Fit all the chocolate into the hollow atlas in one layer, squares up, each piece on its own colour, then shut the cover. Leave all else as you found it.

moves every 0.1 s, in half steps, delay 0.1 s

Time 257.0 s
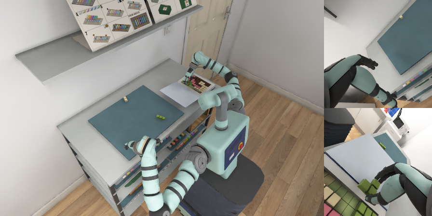C548 R564762565499600501431500427040t513513605i518565605m503566605e636736546 L477736392500600500579500439081t513510603i518411604m503410605e509737317

B500478500
B500490500
hold
hold
hold
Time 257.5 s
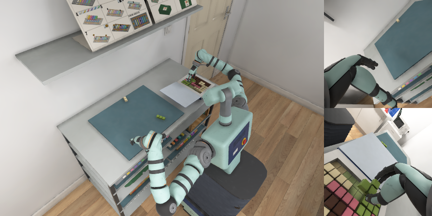C548 R565762567500600501431501427040t513513605i518565605m503566605e640736550 L479737393500600500579500439081t513510603i518411604m503410605e513737321

hold
hold
hold
hold
hold
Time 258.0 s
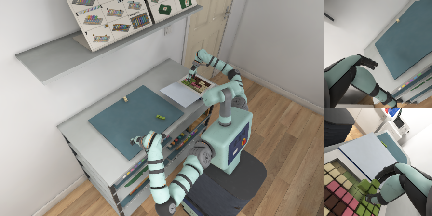C548 R566762568500600501431501427040t513513605i518565605m503566605e640736550 L479737394500600500579500439081t513510603i518411604m503410605e513737322

R500510498
R502526498
R502532498
R500530498
R500528498500498500500
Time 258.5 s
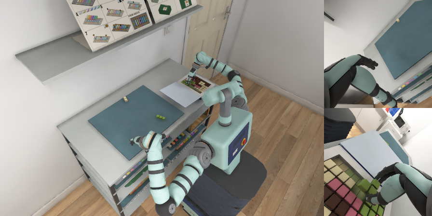C548 R565770567500600501432501427040t513513605i518565605m503566605e641739550 L479737394500600500579500439081t513510603i518411604m503410605e513737321

R502528498
R500518498
R500508498
R502502502t499506499i500497500
R501498504502498500500
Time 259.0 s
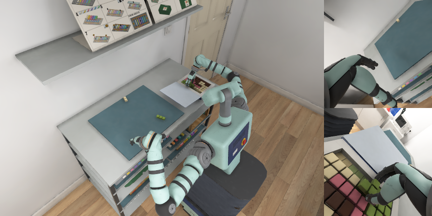C548 R565774568500600501432501427040t513513605i518565605m503566605e641742550 L479737394500600500579500439081t513510603i518411604m503410605e513737321

hold
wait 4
R502498500
hold
hold
Rt501504500i500498500
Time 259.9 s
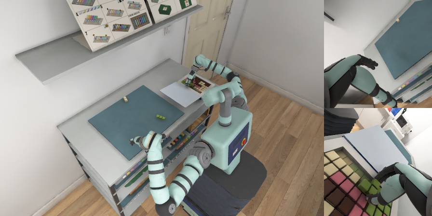C548 R565774568500600502433501426040t512514604i518566605m503566605e641742550 L479737394500600500579500439081t513510603i518411604m503410605e513737321

Rt500501500i500499500m500499500
Rt500499500i500501500m500501500
Rt500499500m500502500
Rt500499500i500502500m500502500
Rt500499500
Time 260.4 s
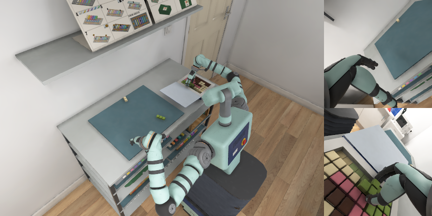C548 R565774568500600502433501426043t513512604i518567605m503568605e641742550 L479737394500600500579500439081t513510603i518411604m503410605e513737321

hold
Rt500499500
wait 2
R499472496t500499500
R494448489500504500500t500497500i500502500m500502500
R478446464500514500500t500497500i500503500m500503500
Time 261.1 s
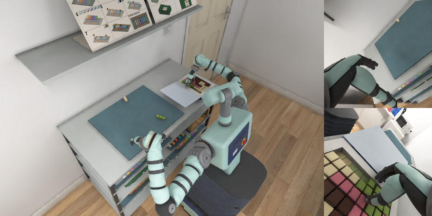C548 R565770568500600502432501426045t512511604i518568605m503568605e640739550 L479737394500600500579500439081t513510603i518411604m503410605e513737321

R460456434498526500500
R449470420498532500500t500495500i500505500m500505500
R445482416500534500500t500497500i500502500m500502500
R444490411500536502500t500493500i500506500m500506500
R442494411498538502500t500497500i500502500m500502500
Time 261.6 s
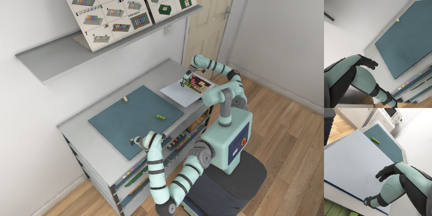C548 R552762549501600502415502447055t512506605i518573605m503573605e638736550 L479737394500600500579500439081t513510603i518411604m503410605e513737321

R442496411498536502500t500493500i500507500m500507500
R442498411500536502500t500497500i500503500m500503500
R444498411500536502500t500493500i500507500m500507500
R444498411497536504500t500497500i500503500m500503500
R444498411497536504500t501493499i500507499m500507500
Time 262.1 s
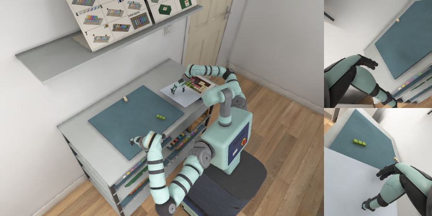C548 R535762525501600501402501479072t512497605i518582606m503581605e624733550 L479737394500600500579500439081t513510603i518411604m503410605e513737321

R444496411500536502500
R442496411500536502500
R444498411500536502500t500498500
R446502414500536502500
R445506416500536502500
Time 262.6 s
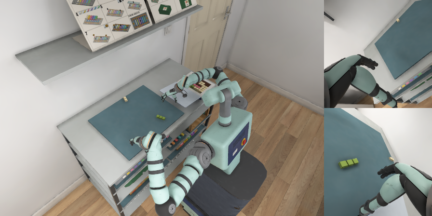C548 R517763499501600500402501517081t513491604i518587605m503586605e598725542 L479737394500600500579500439081t513510603i518411604m503410605e513737321

R451514421500532502500
R459522432500528502500
R475530455498518502500
R490530478498508502500
R497518493500504502500m500501500
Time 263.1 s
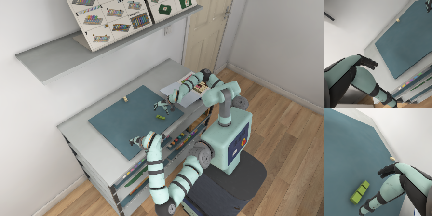C548 R506769484500600500407500538081t513491604i518587605m503586605e580723529 L479737393500600500579500439081t513510603i518411604m503410605e513736322

hold
R504498501
hold
hold
hold
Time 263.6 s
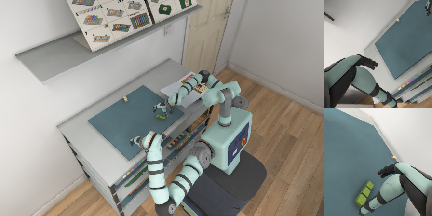C548 R506771483500600500408500539081t513491604i518587605m503587605e580723529 L479737394500600500579500439081t513510603i518411604m503410605e513737321

hold
R504496503
hold
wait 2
R504518499t500507501i500494501m500495500
R505536497
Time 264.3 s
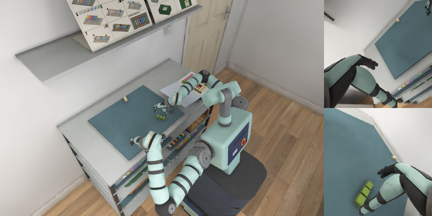C548 R506771484500600500408500539081t513492604i518587605m503587605e580725529 L479737394500600500579500439081t513510603i518411604m503410605e513736322

R504534499t500505500m500495500
R504524501t500501500m501500500
R502514500t500504500i500497500m500499500
R502508498t500501500i499500500
Rt500504500i500498500m500498500
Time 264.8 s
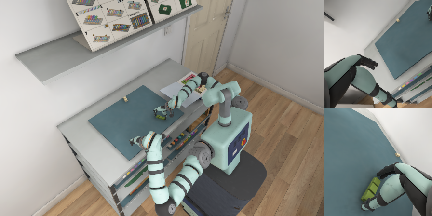C548 R506779483500600500408500539069t513500605i518580606m503582605e579729529 L479737394500600500579500439081t513510603i518411604m503410605e513736322

Rt500498500i500501500
Rt500501500i500499500m500498500
Rt500503500i500496500m500495500
Ri500496500
Rt500503500i500497500m500495500
Rt500499500i500501500m500500499
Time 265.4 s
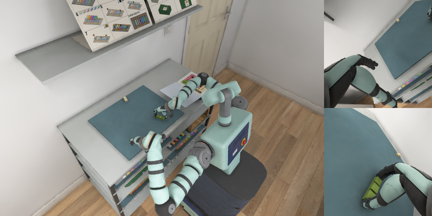C548 R506780483500600500408500539063t513502605i518577606m503577605e579729529 L479737394500600500579500439081t513510603i518411604m503410605e513736322

Rt500504500i500499500m500499500
Ri500498500
hold
Rt500504500i500497500m500498500
Rm500497500
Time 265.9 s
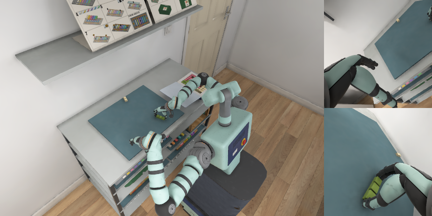C548 R506780483500600500408500539062t513502605i518577605m503577605e579729529 L479737394500600500579500439081t513510603i518411604m503410605e513736322

Rt500505500i500497500
R504494501
R504472501
R507448505500502500500
R522436524500504500500
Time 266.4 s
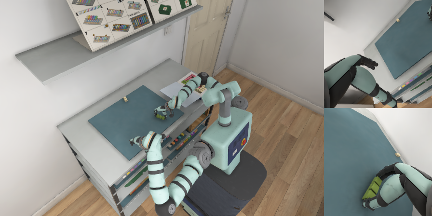C548 R507776483500600500408500539062t513502604i518577605m503577605e580725530 L479737394500600500579500439081t513510603i518411604m503410605e513736322

R539432543502506502500
R555446560501508504500
R567466572501508504500
R570480577504510503500
R570490579504510503500
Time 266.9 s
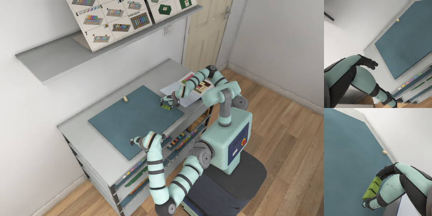C548 R520763498496600501411496545062t513502604i518577605m503577605e599718541 L479737394500600500579500439081t513510603i518411604m503410605e513737321

R570496579503510505500
R572498577503512505500
R572498577504512503500
R572498579504510503500
R570498579504510503500
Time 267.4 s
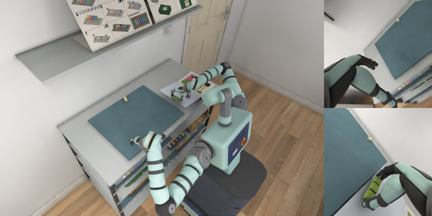C548 R541762522492600505416491554062t513502604i518577605m503577605e627719548 L479737394500600500579500439081t513510603i518411604m503410605e513737321

R570498577504510503500
R570498577504510503500
R570498577505510505500
R570502577505510505500
R569506574504510503500
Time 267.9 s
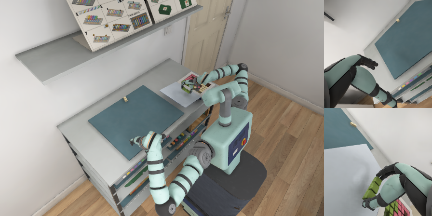C548 R560763543488599510422485561062t513502604i518577605m503577605e656720544 L479737394500600500579500439081t513510603i518411604m503410605e513737321

R563512570504510503500
R553520560504510503500
R536528539
R519528519502502500500
R509516508
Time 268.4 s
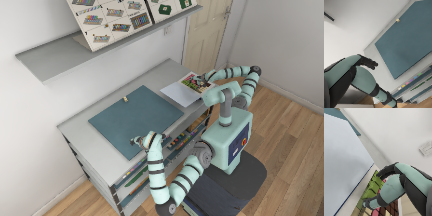C548 R572769557487598513427482565062t513502604i518577605m503577605e669719538 L479737394500600500579500439081t513510603i518411604m503410605e513737322

R504504501
hold
hold
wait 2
R500496498
R498496498
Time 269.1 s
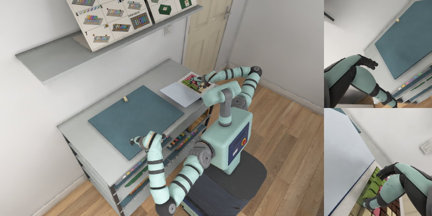C548 R572770557487598513427482566062t513502604i518577605m503577605e669719537 L479737394500600500579500439081t513510603i518411604m503410605e513737322

hold
hold
R502498498
hold
R502502498
R503508496502502500500
